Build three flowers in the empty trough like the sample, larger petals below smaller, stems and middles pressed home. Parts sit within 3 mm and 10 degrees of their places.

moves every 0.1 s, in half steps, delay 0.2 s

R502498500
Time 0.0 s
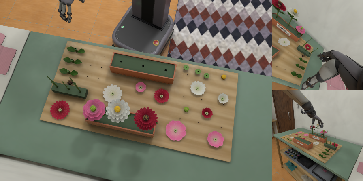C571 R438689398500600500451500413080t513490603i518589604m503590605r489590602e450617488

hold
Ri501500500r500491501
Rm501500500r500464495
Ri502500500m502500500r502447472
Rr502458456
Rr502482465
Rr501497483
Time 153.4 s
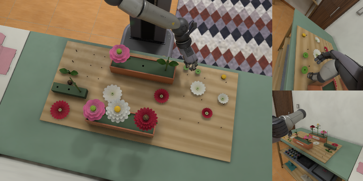C571 R554748369500600500553500415039t513514605i520565606m506566606r491534555e480664398

hold
hold
R503514505e489516496
R503526507e485534493
R501542506e483554491
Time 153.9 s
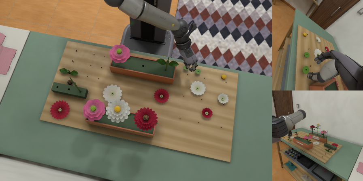C571 R555750369500600500553500415039t513514605i520565606m506566606r491534555e480665398

R501548504e487550493
R502546502e491542496
R502536500
R504522501
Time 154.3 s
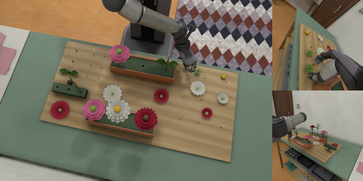C571 R555754370500600500553500415039t513514605i520565606m506566606r491534555e479672397

hold
hold
R502502502
hold
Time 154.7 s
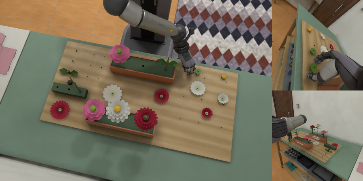C571 R555760370500600500553500415039t513514605i520565606m506566606r491534555e479676397

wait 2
Rt500506500i500495500m500494500
Rt500507500i500494500
Ri500494500m500493500
Rt500505500i500493500m500493500
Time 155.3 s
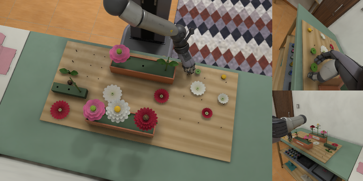C571 R555760370500600500553500415033t513517605i520562606m506563606r491534555e479676397

Rt500505500i500493500m500493500
Rt500505499i500493499m500493499
Rt500500499i500493500m500498499
Rt500505498i499498499m500497498
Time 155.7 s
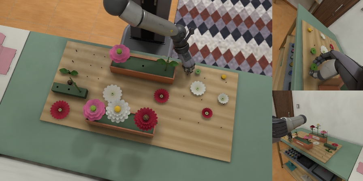C571 R555760370500600500553500415021t513522605i520555606m506556606r491534555e479676397

Rt501507498r500500498
R502500500t501507499i499499499
R502498500r500500497
R502490500t500505499i500497499
